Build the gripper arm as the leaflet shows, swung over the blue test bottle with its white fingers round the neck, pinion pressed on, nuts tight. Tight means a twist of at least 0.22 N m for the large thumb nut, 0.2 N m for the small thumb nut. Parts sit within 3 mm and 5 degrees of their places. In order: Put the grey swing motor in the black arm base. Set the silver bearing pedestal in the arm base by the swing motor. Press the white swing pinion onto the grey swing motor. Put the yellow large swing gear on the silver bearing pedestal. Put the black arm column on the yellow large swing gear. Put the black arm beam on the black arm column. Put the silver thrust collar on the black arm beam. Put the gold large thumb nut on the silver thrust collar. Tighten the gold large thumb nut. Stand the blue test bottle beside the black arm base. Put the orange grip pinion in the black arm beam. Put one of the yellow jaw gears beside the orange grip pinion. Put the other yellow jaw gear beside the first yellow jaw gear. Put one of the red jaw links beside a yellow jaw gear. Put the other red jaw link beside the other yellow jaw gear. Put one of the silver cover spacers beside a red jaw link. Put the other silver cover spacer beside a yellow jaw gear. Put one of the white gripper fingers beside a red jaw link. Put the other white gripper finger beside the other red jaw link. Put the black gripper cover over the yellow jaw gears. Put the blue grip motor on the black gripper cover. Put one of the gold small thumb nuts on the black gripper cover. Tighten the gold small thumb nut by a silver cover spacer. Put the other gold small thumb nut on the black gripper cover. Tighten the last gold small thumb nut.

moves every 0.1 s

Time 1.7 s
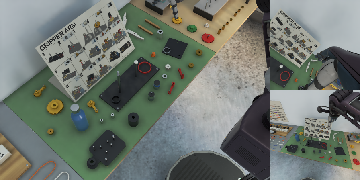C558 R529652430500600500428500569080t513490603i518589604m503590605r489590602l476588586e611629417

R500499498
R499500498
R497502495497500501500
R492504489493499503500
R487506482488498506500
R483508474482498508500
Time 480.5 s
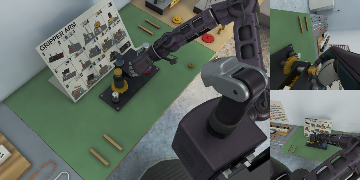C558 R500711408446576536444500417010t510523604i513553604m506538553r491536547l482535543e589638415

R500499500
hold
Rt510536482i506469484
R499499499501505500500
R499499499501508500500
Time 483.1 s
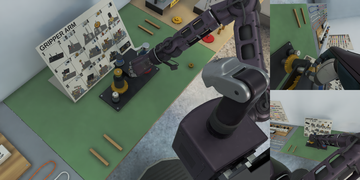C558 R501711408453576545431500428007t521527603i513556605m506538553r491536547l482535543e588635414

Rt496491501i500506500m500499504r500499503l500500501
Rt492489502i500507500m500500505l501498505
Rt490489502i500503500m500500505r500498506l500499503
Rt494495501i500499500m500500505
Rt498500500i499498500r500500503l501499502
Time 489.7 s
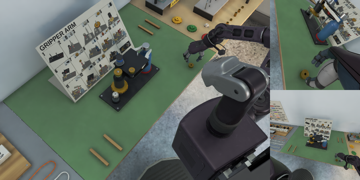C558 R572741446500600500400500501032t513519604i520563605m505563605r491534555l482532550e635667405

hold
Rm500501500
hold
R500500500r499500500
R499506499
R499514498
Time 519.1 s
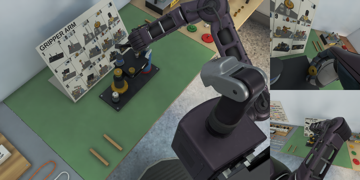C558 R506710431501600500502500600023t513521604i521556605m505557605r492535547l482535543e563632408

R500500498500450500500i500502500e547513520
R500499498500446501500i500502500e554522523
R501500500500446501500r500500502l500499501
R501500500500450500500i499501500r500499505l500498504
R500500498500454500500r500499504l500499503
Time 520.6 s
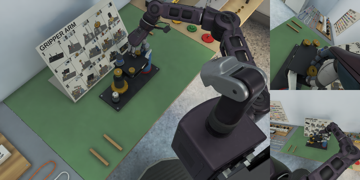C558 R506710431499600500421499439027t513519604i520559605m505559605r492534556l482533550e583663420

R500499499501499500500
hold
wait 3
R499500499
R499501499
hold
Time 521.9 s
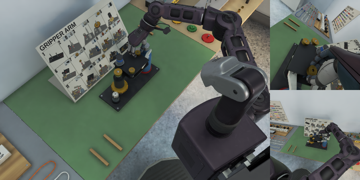C558 R506710431499600500415500447021t512522605i520556606m505556605r492534556l482533550e585662420

R500500499500529500500t500502499i500498499m500499499
R500500499500538500500t502507498i499496498m500497498r500500499l500500499
R500499498500540500500t502512497i499494498m500495498r500500497l500500498e515468495
R499499498501539500500t503513497i499493498m500494498
R499499498500538500500l501500498
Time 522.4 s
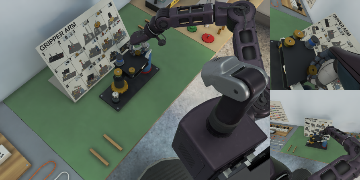C558 R506710432500600501400500508019t512523604i520555605m505555605r492534553l482533548e592649418

R499499498500536500500i499492498m500494498r500500498l501501498e494476494
R499499498500537500500t503513496r500500498e495497499
R499499498500541500500r500500498l500500498
R499499498500546500500t504513496r500500498l500500498
R499499498500549500500
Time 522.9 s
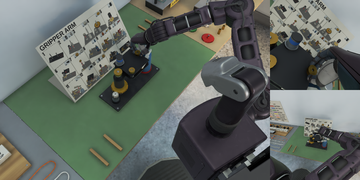C558 R506710431500600500431500573018t511524604i521555605m505554605r492534551l482533545e586644417

R498499499501550500500t504513497i498493498r500500498l500500498e463492494
R498499498500550499500e453481486
R498499498500550499500e448474478
R499499499501546499500t505514496m500495498r499501499l500501499e453480477
R499499499501539499500e461490480
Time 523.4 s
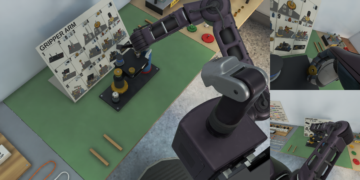C558 R506710431500600500513500599018t511523604i520555605m505554605r492534549l482534543e564635409

R499499499500525499500
R498499499500511499500
Rt505514496r500501499l500501500
hold
Rt505513497i499494499
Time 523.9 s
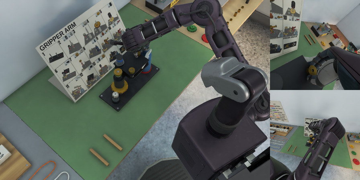C558 R506710431500600500535500594018t512523604i520555605m505554605r491535548l482535543e557635406

R499499499500498500500t502506499i499497500m500498500
R499499499500494500500t500499500i500501500m500501500r500499501l500499500
R498499499499484500500t500498500i500503500m500503500
R499499499499474500500t500497500m500503500e517494505
R500499499500463500500i500502500m500502500
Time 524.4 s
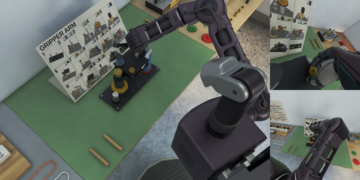C558 R505710432500600500513500599024t512520605i520557606m505557605r492534548l481534543e562633408

R500500498500453500500e542508517
R500500498500448500500i500501500m500501500r500500502l501499502e552521522
R501500499500446500500t501500500m500501500r500500503l500499503
R501499500500449500500m500501500r500499503l500499502
R500499499500453500500m500501500r500500505l500499504
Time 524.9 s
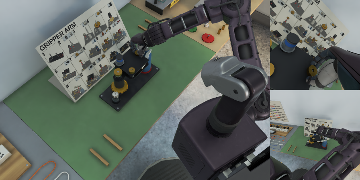C558 R506710431501600501429500571026t512519605i520558606m505558605r492534551l482533546e584639415

R499500498499457501500
R499500499499460501500l501500503e516518506
R499499501500462501500e514532509
R500500501500462500500r500500501l500500501
R500500500500459500500l500500501
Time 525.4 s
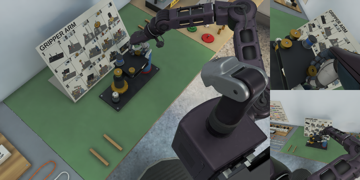C558 R506710432501600501400501504027t512519605i520558606m505559605r492534555l482533549e592651419

R499500498500455501500
R499500498500457501500
R499500498500462500500
R499499498500476500500
R500499498500490500500
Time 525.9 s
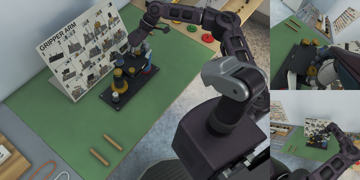C558 R505710431499600500420499440027t512519605i520558606m505559605r492534556l482533550e583663420

hold
hold
R499500499500503500500t500505500i500494500m500495500
R499500499500507500500t500506500
R500500499501513500500i500494500m500495500e510493501
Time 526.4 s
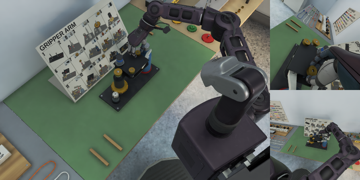C558 R506710431499600500418499443021t512521605i520555606m505556605r492534556l482533550e583663420

R500499499501519500500t500502500i500498500m500499500
R500499499500529500500t501507498i499496498m500498498r500500499
R500500500500537500500t502512497i499493498m500495498r500500497l500500498e519479498
R500499499500539500500t503514495i498492497m500494497l501500498
R499499499500538500500t502513496m500494498e502462493
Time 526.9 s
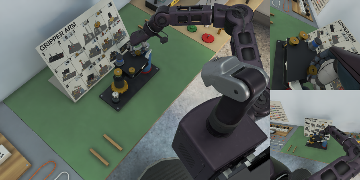C558 R506710431500600501400500493018t512523604i521555606m505555605r492534553l482533548e592654419

R499499499500538500500i498491497r500500498l501501498
R500499498500538500500r500500498e494474493
R500499498499538500500i499492498r500500498l500500498e497500500
R500499499500541500500e492510503
R500499500500546500500t504513497r500500498l500500498
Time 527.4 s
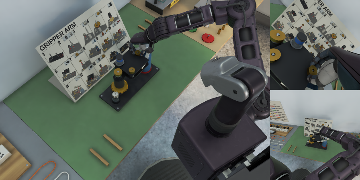C558 R506710431501600500420501559018t512524604i521554606m505555605r492534551l482533546e589645417

R499499499500549500500e470496497
R499499499500550500500e462489493
R499499499500550499500r500501498l500501498e453478485
R499499498500550499500e447472477
R499499499501545499500e454481478
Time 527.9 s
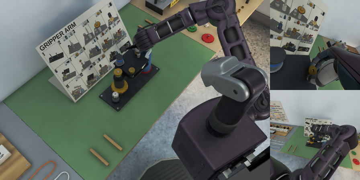C558 R506710431500600499497501600018t512523604i521554605m505554605r492534548l482534543e568637412

R499499499501538499500e461487479
R500499499500526500500r499501499l500501500e473491484
hold
hold
R499499499500497500500t503513497i498493498m500496499r500501500
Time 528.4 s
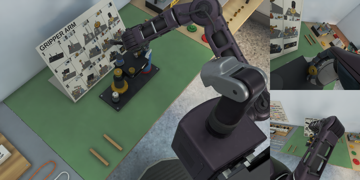C558 R506710431500600500535500594018t512523605i521553605m505554605r491535547l482535543e557633406

R499499499500491500500t501506498i499497499m500498499
R499499499500482500500t500499500i500501500m500501500r500499500
R499499499500472500500t500497500i501502500m500503500r500499500
R500499498500460500500t500496500i500504500m500504500
R500500498500451500500e548514521
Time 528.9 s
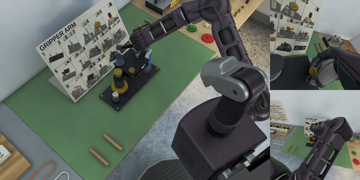C558 R505710431501600500494500600024t512519605i521556606m505557605r491535547l482535543e566632409

R501499499500448500500t500499500i500504500r500500501l500499501
R501500500499448501500i500502500r500499502l501498502
R500499499499449501500t500501500r500499505l500499502e540517511
R500500498500452500500r500500504l501499505
R500500499500456500500i499500500m500501500r500500503
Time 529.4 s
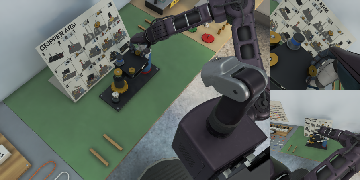C558 R506710431501600500416501555027t512519605i521559606m505558605r491534551l482534546e587640416

R499500500500459501500r500500502e517527508
R498499500500461502500r500500502e515544511
R500500500499459501500l500500501e506552510
R501501499499455500500r500500502
R500501499500455500500
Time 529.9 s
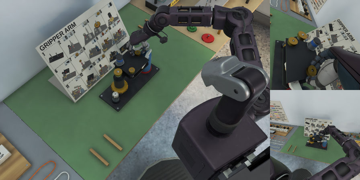C558 R506710432500600500402500480027t512519605i520559606m505559605r492534554l482533549e591660420

R499500498500460501500
R499499498500473501500e481504499
R500499498501488500500
hold
hold
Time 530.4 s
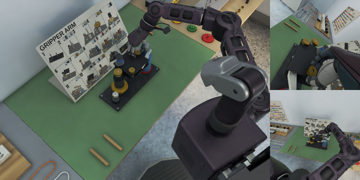C558 R506710431499600500418500443027t512519605i520559606m505559605r492534555l482533550e584663420

R500500499500503500500t500503500i500497500m500498500
R499500499500506500500t500505500i500494500m500496500
R499499499500512500500t500505500m500496500
R500499499500519500500t500501500i500494500m500496500
R500500499500529500500i500499499m500496500
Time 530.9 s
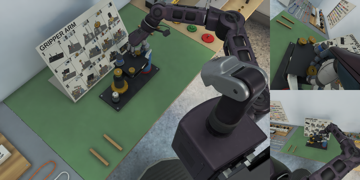C558 R506710431500600500409500458021t512521605i520555606m505556605r492534555l482533550e588662420

R500500499501537500500t501503499i500497499m500499500
R500499499501540500500t502509498i499495499m500498499r500500499e513470496
R500499499500540500500t502514497i499492498m500496498r500500497l500500498
R500499499499541500500t502514496i498491497m500494497e500474495
R500499499499541500500t502514496i498490497l501500498e496490498
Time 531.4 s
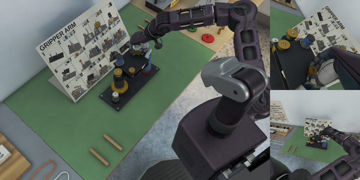C558 R506710431500600500404500527018t512524604i521554606m505555605r492534553l482533548e592649418

R499499499500542500500r500500498l501501498
R499499499500545500500r500500498
R499499499501548500500r500500498l500500498
R499499499501548500500e465489495
R499499499500548500500r500500498l500500498e455474487
